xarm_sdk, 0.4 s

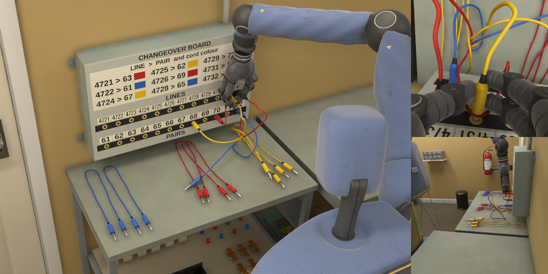R 939 -315 209, 12 0 -99, -6 100 0, 5, tips 0 -14 175, 15 13 178, -15 15 178. Base. Camera -484 616 1312, 69 -40 -60, -48 -88 3
arm.set_servo_cartesian([938.9, -314.5, 209.1, -179.8, 6.7, -176.4])
arm.set_gripper_position(28)
arm.move_thumb(0.0, -13.7, 175.1)
arm.move_index(15.2, 12.9, 177.8)
arm.move_middle(-15.2, 14.9, 177.7)
base.move(0.0, 0.0, 0.0)

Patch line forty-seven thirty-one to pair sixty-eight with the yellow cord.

arm.set_servo_cartesian([935.2, -314.0, 208.6, -179.8, 6.5, -176.4])
arm.set_gripper_position(0)
arm.move_thumb(0.0, 22.2, 152.5)
arm.move_index(15.2, -17.4, 161.4)
arm.move_middle(-15.2, -15.8, 162.1)
base.move(-0.4, 0.0, 0.0)
